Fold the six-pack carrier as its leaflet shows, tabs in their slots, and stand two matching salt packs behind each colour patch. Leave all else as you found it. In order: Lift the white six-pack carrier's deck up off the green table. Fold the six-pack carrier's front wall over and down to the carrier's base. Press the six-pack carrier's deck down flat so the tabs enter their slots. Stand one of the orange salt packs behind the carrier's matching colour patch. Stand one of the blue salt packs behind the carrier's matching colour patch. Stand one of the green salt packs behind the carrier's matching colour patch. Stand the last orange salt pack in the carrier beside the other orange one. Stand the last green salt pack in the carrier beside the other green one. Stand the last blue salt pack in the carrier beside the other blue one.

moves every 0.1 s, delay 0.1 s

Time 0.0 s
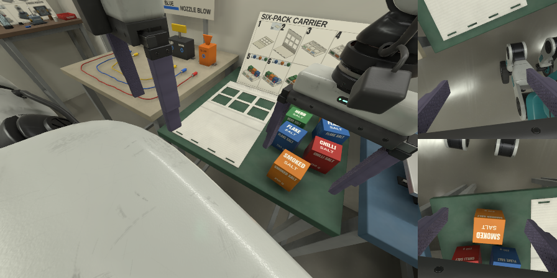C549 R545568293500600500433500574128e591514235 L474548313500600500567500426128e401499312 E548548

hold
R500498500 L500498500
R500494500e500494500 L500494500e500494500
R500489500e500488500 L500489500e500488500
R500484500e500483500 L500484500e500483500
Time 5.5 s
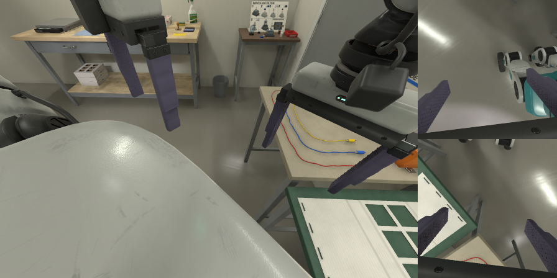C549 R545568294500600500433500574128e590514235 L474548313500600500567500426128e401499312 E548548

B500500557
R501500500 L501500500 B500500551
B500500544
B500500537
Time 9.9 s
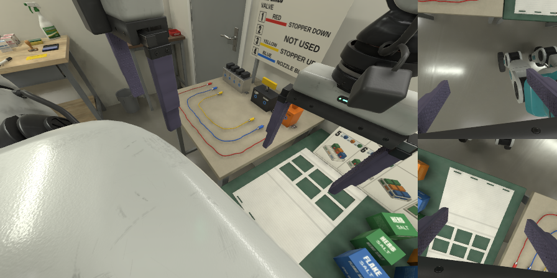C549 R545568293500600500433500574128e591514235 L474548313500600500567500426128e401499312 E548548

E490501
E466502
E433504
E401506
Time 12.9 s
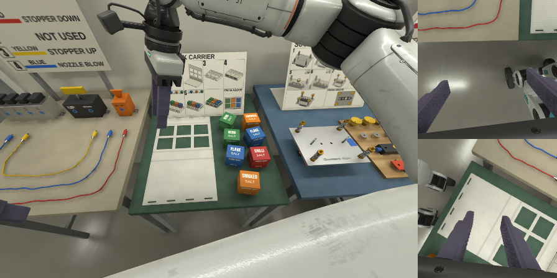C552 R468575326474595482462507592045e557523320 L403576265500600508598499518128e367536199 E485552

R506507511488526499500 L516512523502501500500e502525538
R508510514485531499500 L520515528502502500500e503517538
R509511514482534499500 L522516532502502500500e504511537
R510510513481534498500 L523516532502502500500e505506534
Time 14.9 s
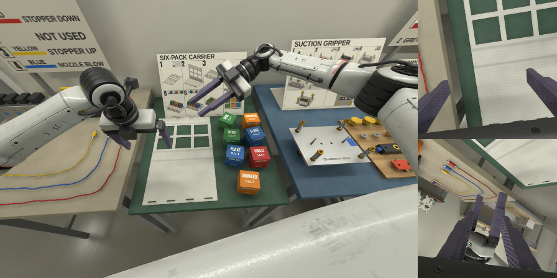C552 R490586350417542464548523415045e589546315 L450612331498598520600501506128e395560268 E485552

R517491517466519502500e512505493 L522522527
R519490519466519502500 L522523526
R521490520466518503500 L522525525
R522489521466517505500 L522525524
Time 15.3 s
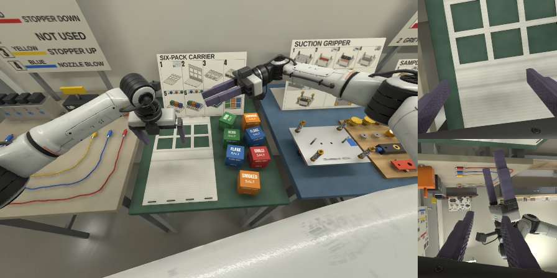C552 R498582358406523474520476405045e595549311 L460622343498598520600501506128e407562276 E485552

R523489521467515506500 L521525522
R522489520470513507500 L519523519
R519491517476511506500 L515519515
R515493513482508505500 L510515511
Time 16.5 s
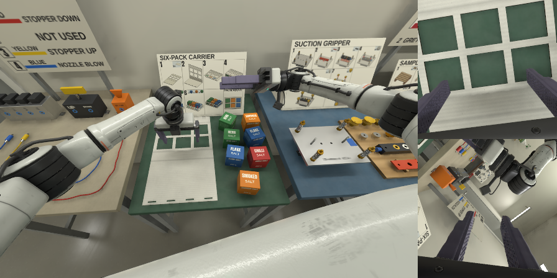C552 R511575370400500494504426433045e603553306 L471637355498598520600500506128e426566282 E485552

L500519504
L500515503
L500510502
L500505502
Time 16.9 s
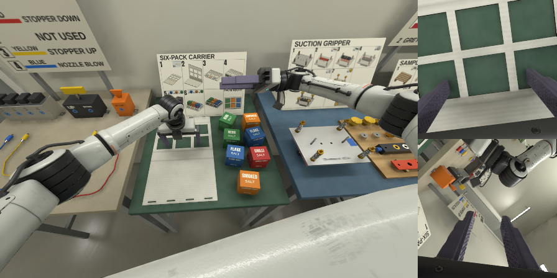C552 R511575370400500494504426433045e603553306 L471644356499598520600500506128e429568282 E485552

hold
L500504501501499500460
L500504501501499500460
L500504501500500500460
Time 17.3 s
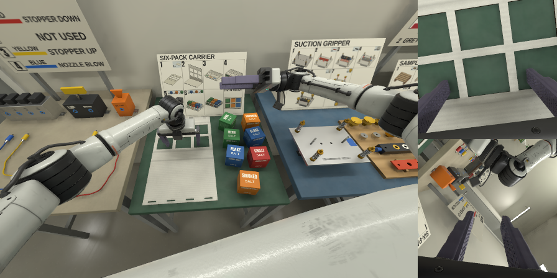C552 R511575370400500494504426433045e603553306 L471645357499598521600500506126e430569282 E485552

L499504501500500500460
L499504500500500500490
L499504500500500500490
L499504500500500500490
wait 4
L499493500504500500500e490504496
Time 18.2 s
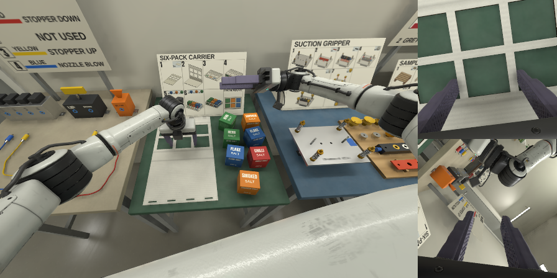C552 R511575370400500494504426433045e602553306 L472645357499598521600500506097e430569282 E485552

L499481499508500501500
R499500499 L499469498513500501500
L500463495516500500500
R499500500 L500463491516500500500
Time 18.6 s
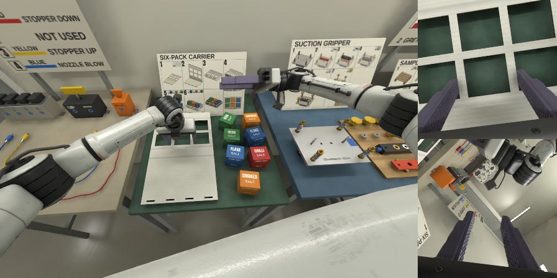C552 R511575370400500494504426433045e603553306 L471635356498594535600500506097e422569280 E485552

L501464490515500501500
R499500500 L501464488515500501500e481500490
L501465486516500501500
L501467483516500501500
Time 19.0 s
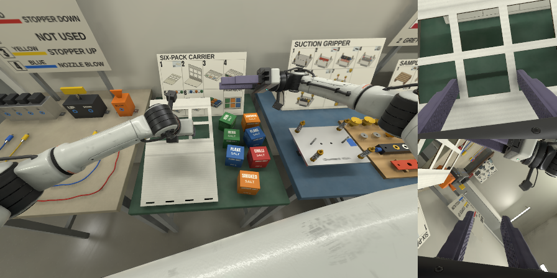C552 R511576370400500494504426433045e602553306 L471619351497582557600500506097e410568275 E485552

R499501500 L501468482516500502500
R499501500 L501471482514500502500
L502475483513500501500
R499500500 L502482486510500501500e493486503
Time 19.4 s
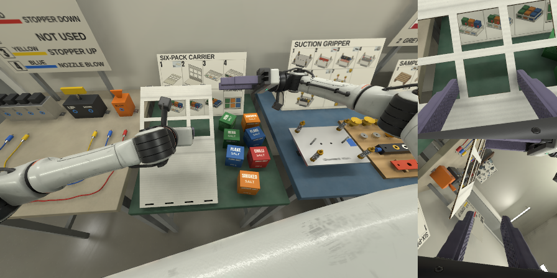C552 R510576370400500494504426433045e602553306 L472606343496566575600500506097e404568271 E485552

L501488489507500501500e494472510
L499494495e497478508
Le499493502
L500500500
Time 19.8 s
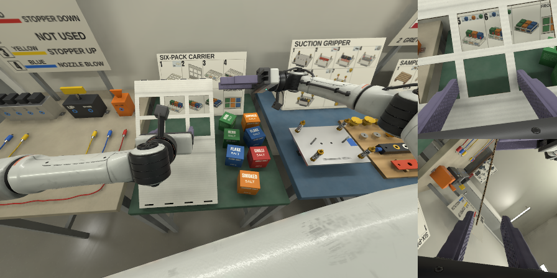C552 R510575370400500494504426433045e602553306 L472601339495559581600500506097e401560273 E485552

hold
R498501500499500500500
R490506504494499500500
R481510507489499499480
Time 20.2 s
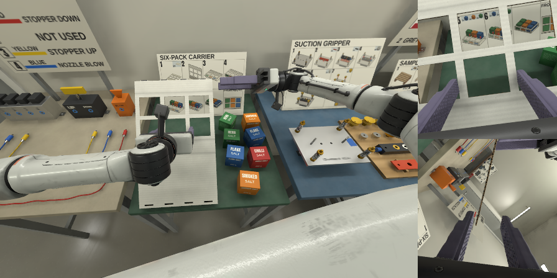C552 R509576370400500494504425434045e602553307 L472601339495559580600500506097e401560273 E485552

R476507505492500499500
R477502501497500500500
R485500499
R492500500
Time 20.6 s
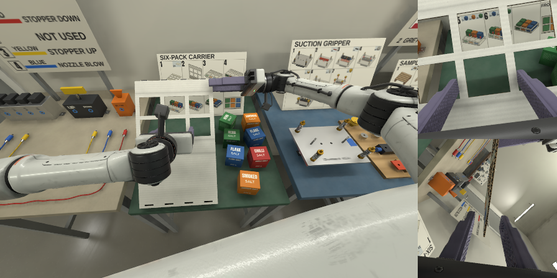C552 R500579371400500493504419442031e595555310 L472601339495559580600500506097e401560273 E485552

hold
hold
R500499500500500500475
hold
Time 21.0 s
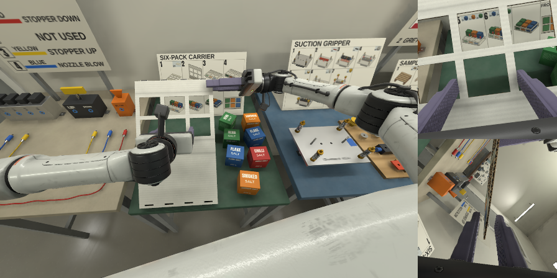C552 R499579372400500493504419442015e594555311 L472601339495559580600500506097e401560273 E485552

hold
hold
R500500500
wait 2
L500500500501500500531
hold
L500500500500500499500
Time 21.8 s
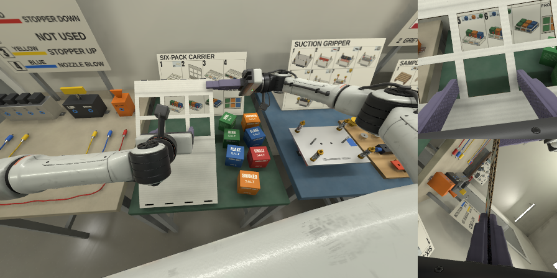C552 R499578372400500493504419442002e594555311 L472601339495559581600501506097e401560273 E485552

hold
hold
hold
L501497494498500500500
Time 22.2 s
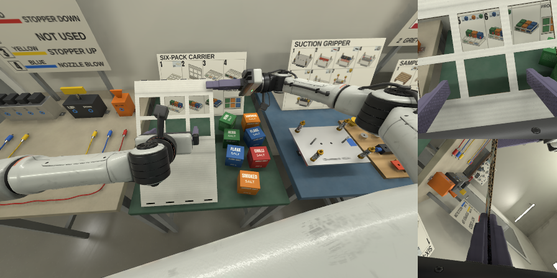C552 R499579372400500493504419442002e594555311 L472601339495559581600500506128e401561273 E485552

L501492484495500500500
L502498473492500500500
L503515464489499500500e501493504
L503529459487499499500e501497502
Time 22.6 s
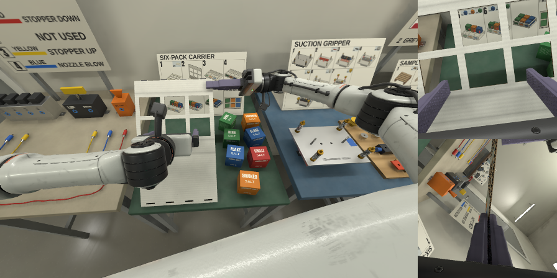C552 R499578372400500493504419442002e594555311 L473599332496565576600500506128e401559273 E485552

L502535459487499499500
L502538459486500499500
L503537459486500499500
R500502501502500500500 L502535474488500500500
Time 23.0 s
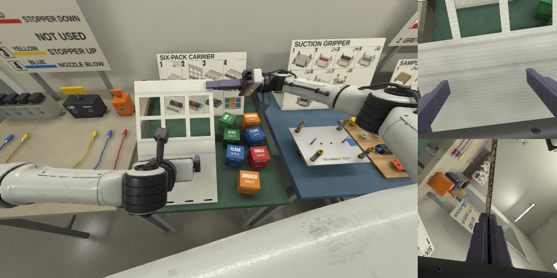C552 R499578372400500493504419442002e594555311 L474614314496578562600500507128e401562272 E485552

R500506503506500501500 L500531500491501500500
R499512504511500501500 L498529516492501499500
R499519503515500501500 L498528517492500499500
R500523498518500502500 L499528513491500499500
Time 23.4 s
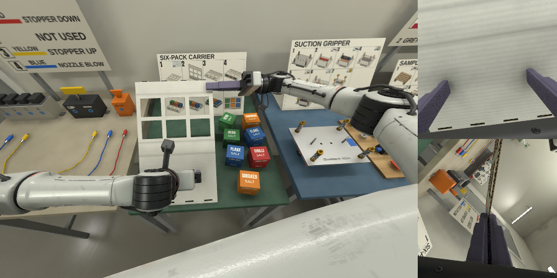C552 R498581373400500493505424435002e592557311 L474628311497587550600500506128e401566271 E485552

R500526491519500502500 L500529511491500499500
R501524485518500502500 L500528508492500499500
R501516480518500502500 L500524505494500500500
R502503476518499502500 L500516503496500500500
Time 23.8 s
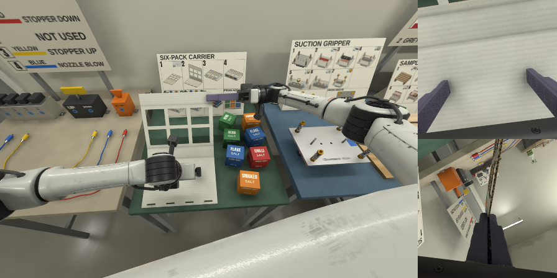C552 R499592370400501494505446416002e591563309 L474641316498593537600500506128e403568271 E485552

R502493474518499502500
R502490473519499503500e525494486 L500504499
R502492471519499503500
R502495470518499503500
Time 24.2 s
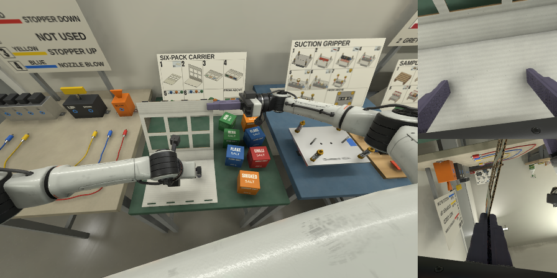C552 R499591359400501494505472404002e602562303 L474644317498594534600500506128e404569271 E485552

R503498469518499503500
R503500466518499502500
R503501463517498502500
R504502461517498502500
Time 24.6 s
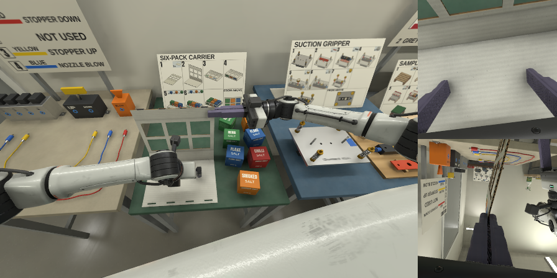C552 R500588346400501495505500400002e612561295 L474644317498594534600500506128e405569272 E485552

R504503461518498502500
R504504463517498502500
R504506466515498502500
R504507472513498502500
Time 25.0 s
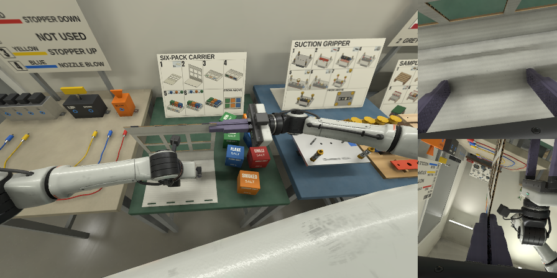C552 R501588329400501495506527404002e621560286 L474644317498594534600500506128e405569272 E485552

R503507479510498502500
R503505487506498502500 L499495496
R502503495 L500481491e494496499
L501464488
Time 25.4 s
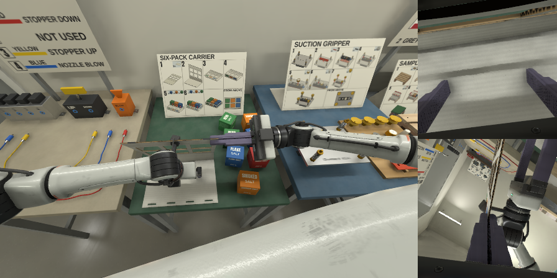C552 R502590319400500494506543410002e624559282 L474643316498594534600500506128e404568271 E485552

R500502500 L501453484
L501448483
L501448483
L500448484
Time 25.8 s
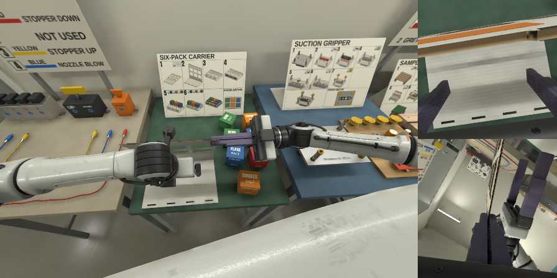C552 R502590319400500493506543410002e624559282 L474624310498594534600500506128e401561273 E485552

L500447486
L501446488e503460511
L501446490e500446509
Re499499501 L500446496e500441504
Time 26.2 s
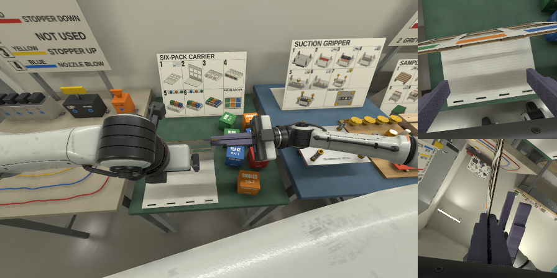C552 R502590319400500493506543410002e624559282 L475601303498594534600500506128e401548277 E485552

L499447504e501447500
R500503498501500500500 L499456519499500500500e503466499
R501504494504500500500 L498471537497500500500e505483501
R501507489507500500500 L497495546493500500500
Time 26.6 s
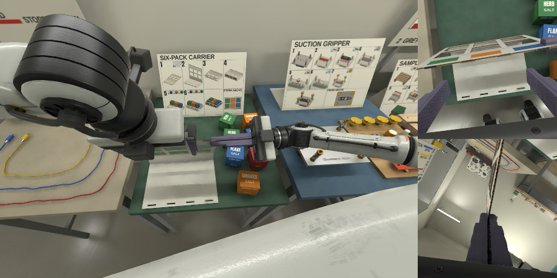C552 R502591318400500493506544410002e623560282 L474579306498594534600500506128e401527277 E485552

R502510484509500501500 L497518545490500499500
R502512481511500501500 L498536536487500499500
R502513481512500500500 L498548524484500499500
R502513483511500500500 L499553514483500499500
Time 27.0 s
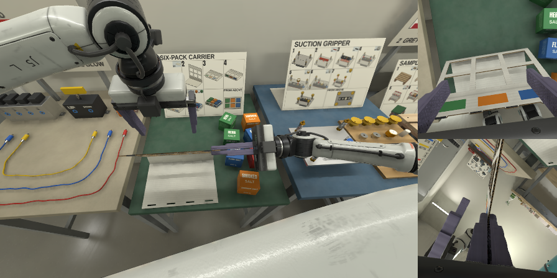C552 R503594312400500493506556417002e625560278 L473584324499598518600500506128e406531281 E485552

R502513485510500501500 L500553506483500499500
R501512487509500500500 L500546502485500499500
R501509491507500500500 L499534502489500499500
R501506495504500500500 L499520502494500500500
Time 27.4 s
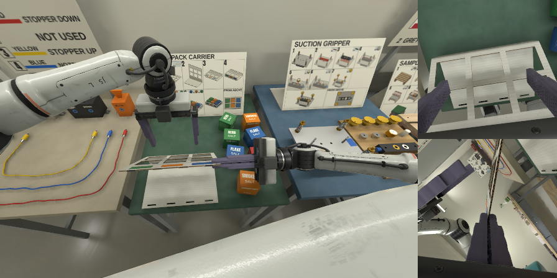C552 R503599304400500493505568427002e626561275 L473606327501600492600500506128e415542285 E485552

L500508501
L500502500500500500500
hold
L500500501
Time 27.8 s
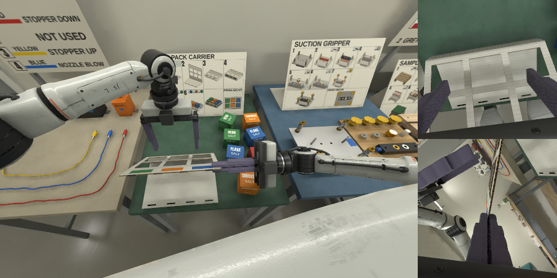C552 R503600303400500493505571430002e626562275 L473611328501599486600500506128e418545285 E485552

hold
hold
hold
L500507495500499500500
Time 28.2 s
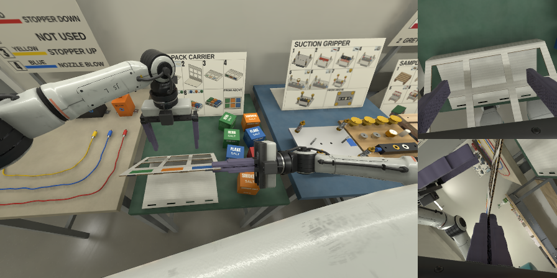C552 R503600303400500493505571430002e626562275 L473611328501599486600500506128e418545285 E485552

L500517490500498500500
L500533490
L501546493
L501552493
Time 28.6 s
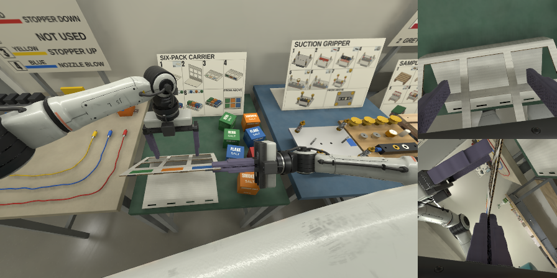C552 R503600303400500493505571430002e626562275 L473621325501599486600500508128e416549284 E485552

L501550493500500500500
L500538494
R500502500500500500500 L500526496
R500502500504500500500 L501518498
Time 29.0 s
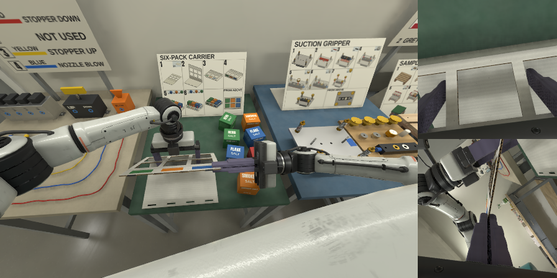C552 R503600303400500493505571430002e626562275 L473641322501599486600500508128e418559282 E485552

R501502499509500500500 L501515498
R501503498513500501500 L500509499
R501503498517500502500
R500504498518500502500
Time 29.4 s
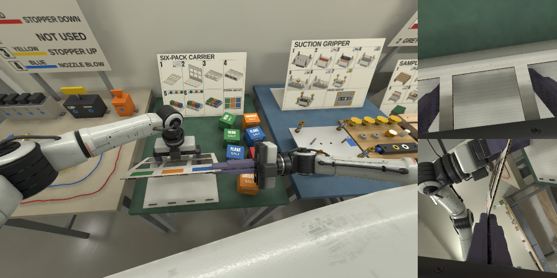C552 R503601302400500493504581441002e626562275 L474645322501599487600500508128e418561282 E485552

R500504499518500502500
R500504499519500502500
R500503499519500502500
R500503499519500502500
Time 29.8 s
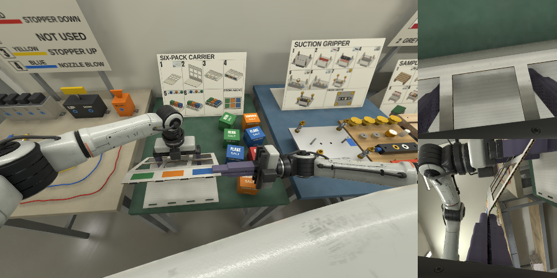C552 R503603301400500493503594466002e626564273 L474645322501599487600500508128e418561282 E485552

R500503499519499502500
R501504498518498502500
R501504498517495502500
R500504497516491501500
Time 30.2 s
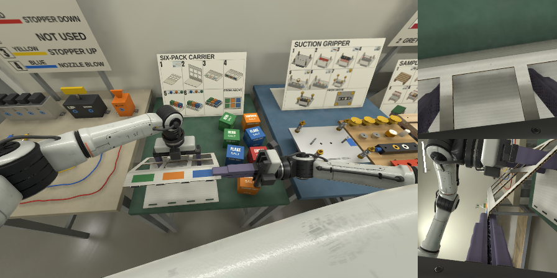C552 R503604301400500493501600492002e626566272 L474645322501599487600500508128e418561282 E485552

R500504496516488501500
R500504495516486500500
R500504496515486499500e491502516
R501505496515486498500
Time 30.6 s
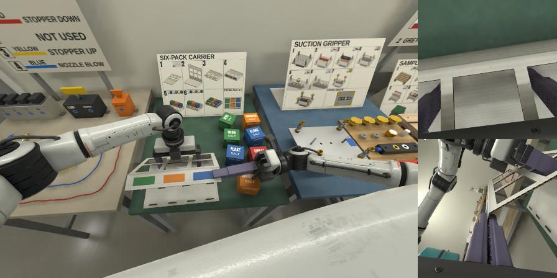C552 R504606300402502479499599516002e624569274 L473645322501599487600500509128e418561282 E485552

R501505497516486497500
R501505497516486497500
R501506497516487496500
R502506497516488495500
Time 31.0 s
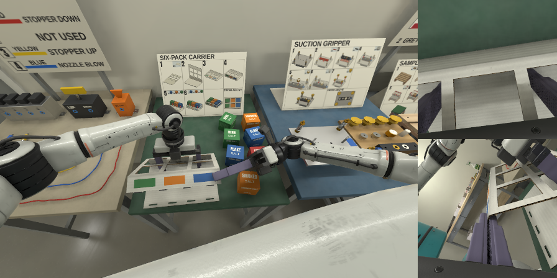C552 R504608298407511465497593537002e620569280 L474645322501599487600500509128e418561282 E485552

R502506498516488494500
R502506498516488494500
R503506499516488493500
R503506499516489492500
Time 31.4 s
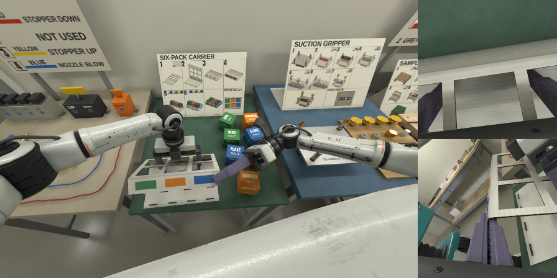C552 R504611298414526456495582557002e619568283 L474645322501599487600500509128e418561282 E485552

R503506499516489491500
R504508498516490491500
R504511496516491491500
R504514494516492490500
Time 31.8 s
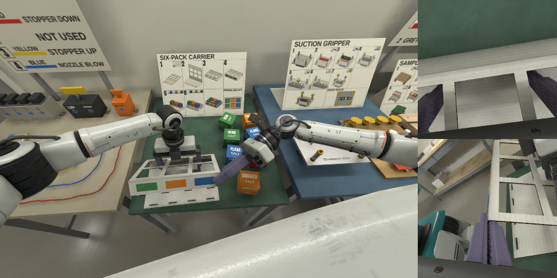C552 R505614297422543454494567574002e617565287 L474645322501599487600500509128e418561282 E485552

R504517494516492489500
R505519494516492488500
R504519495517493488500
R503522495518495491500
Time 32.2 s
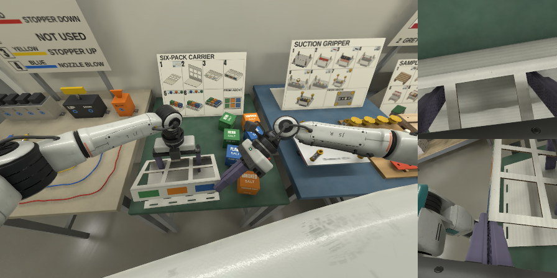C552 R506621294431561460493548587003e618563288 L474645322501599487600500509128e418561282 E485552

R502525496519498494500
R502526498519499496500
R501526500519500496500
R501524502518500496500
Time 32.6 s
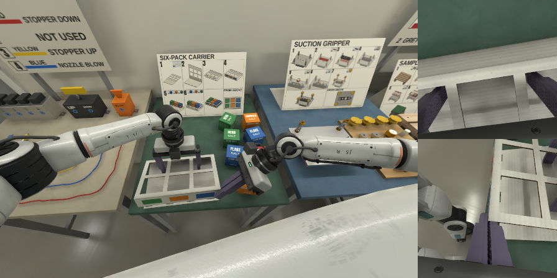C552 R507630293433570475492527596002e620562285 L473645322501599487600500509128e418561282 E485552

R501520503516500497500
R501516504512500496500
R501511504509500496500
R501507503 L499505499
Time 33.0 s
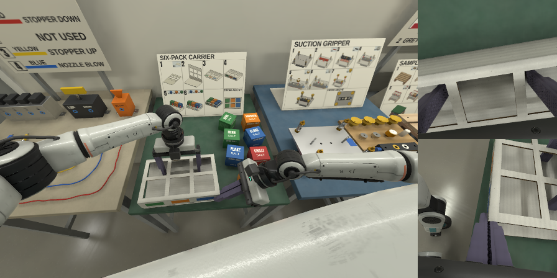C552 R507638293432573492492503600002e621564282 L473645322501599487600500508128e418561282 E485552

hold
hold
R502503504502500495500
R501504506e496501506
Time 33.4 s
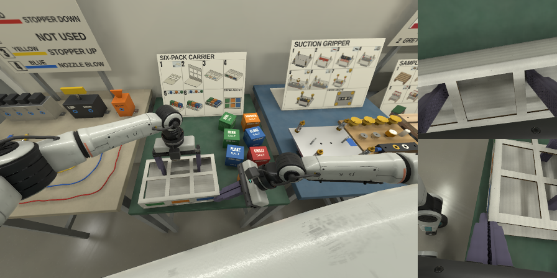C552 R507639293432573494492501600002e621565282 L473645322501599487600500508128e418561282 E485552

R501505507
R501505506
R502505504501500495500
R502505503
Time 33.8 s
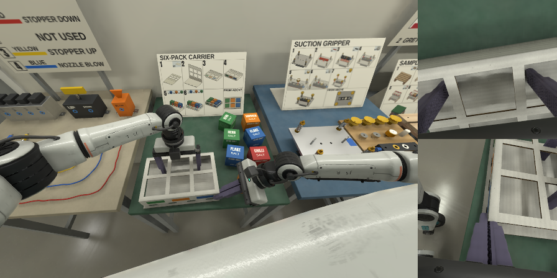C552 R506640295432573494492500600002e621564283 L473645322501599487600500508128e418561282 E485552

R502504501
R502503499
R502503498
R502502498
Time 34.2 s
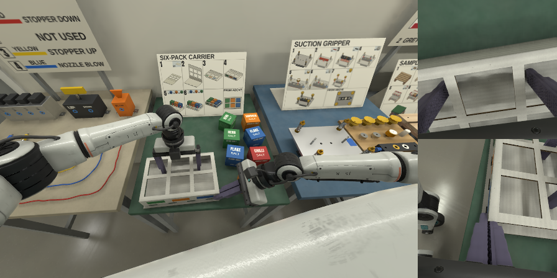C552 R506641295432573495492499600002e621565283 L473645322501599487600500508128e418561282 E485552

R502502498
R502503499
R502505501
R502507502
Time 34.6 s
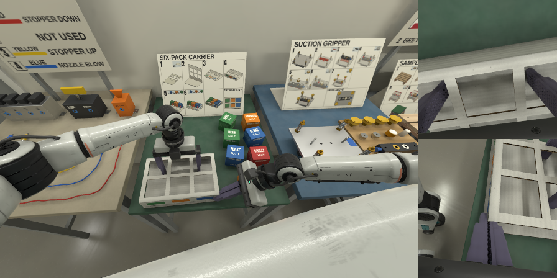C552 R506641294432573495492499600002e621565282 L473645322501599487600500508128e418561282 E485552

hold
R502508503
hold
hold
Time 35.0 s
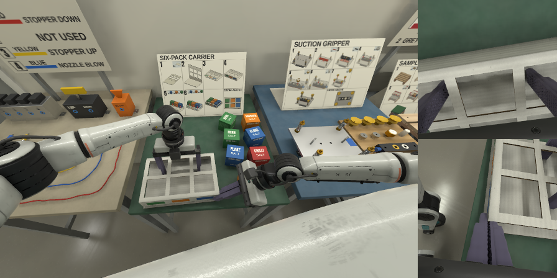C552 R506641295432573494492500600002e621565283 L473645322501599487600500508128e418561282 E485552

R502505503
R502503503
R502501502
R502499502
R502498502
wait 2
